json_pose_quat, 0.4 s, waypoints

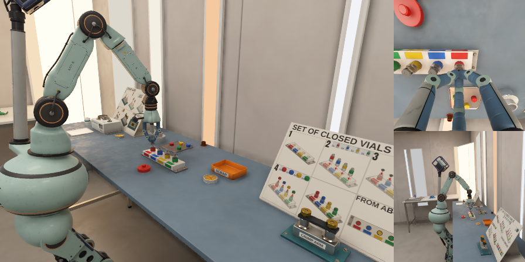R 373 -132 92, 0 0 -100, 58 81 0, 0, tips 0 -8 147, 6 2 147, -6 2 147. Base. Camera -399 -1100 491, 72 63 -28, 66 -75 2
{"arm": {"position": [0.373, -0.132, 0.092], "rotation": [0.000, 0.306, 0.952, 0.001], "gripper": 0.000, "thumb": [0.000, -0.008, 0.147], "index": [0.006, 0.002, 0.147], "middle": [-0.006, 0.002, 0.147]}, "base": [0.000, 0.000, 0.000]}

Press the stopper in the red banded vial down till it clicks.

{"arm": {"position": [0.372, -0.131, 0.073], "rotation": [0.000, 0.306, 0.952, 0.000], "thumb": [0.000, -0.003, 0.145], "index": [0.001, 0.000, 0.145], "middle": [-0.001, 0.000, 0.145]}}
